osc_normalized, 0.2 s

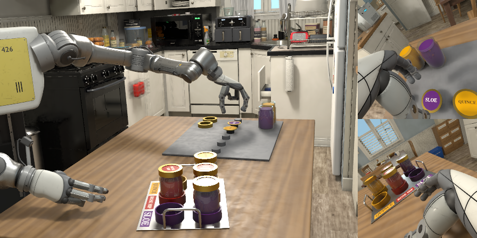R 624 99 45, -12 88 -47, 99 14 0, 75, tips 11 5 134, 26 97 136, 7 97 136, -11 44 71. L 339 811 84, 1 2 -100, -34 -94 -2, 64, tips 12 -11 134, 25 -91 135, 7 -91 135, -11 -43 72. Base. Camera 1614 -246 484, -82 51 -25, 54 84 -6

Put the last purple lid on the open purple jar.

[0.000, 0.000, 0.000, 0.000, 0.000, 0.000, -0.45, 0.000, 0.000, 0.000, 0.000, 0.000, 0.000, 0.000, 0.000, 0.000, 0.000, 0.000, 0.000, -0.006, 0.005, -0.016, 0.000, 0.000, 0.000, -0.24, 0.000, 0.000, 0.000, 0.000, 0.000, 0.000, 0.000, 0.000, 0.000, 0.000, 0.000, 0.000, 0.000, 0.000, 0.000]
